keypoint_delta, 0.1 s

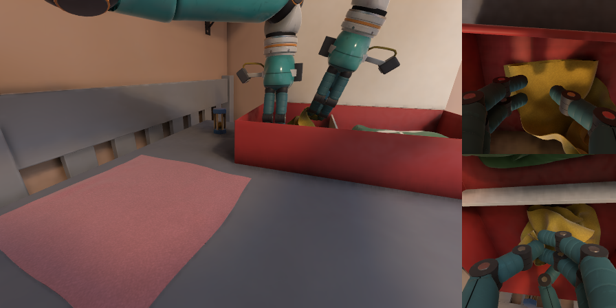R 185 77 437, -21 94 26, -40 16 -90, 0, tips 0 -3 141, 12 7 145, -12 5 145. L 98 119 416, 5 100 -2, 35 0 94, 25, tips 0 21 145, 12 -21 146, -12 -21 146. Base. Head 8 22. Camera 965, 0 37 93, 100 0 0

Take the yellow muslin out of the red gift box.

Rt500513492i500485493m500487494 L500503498502500505498500497t500500500i500500500m500500500 B500500500
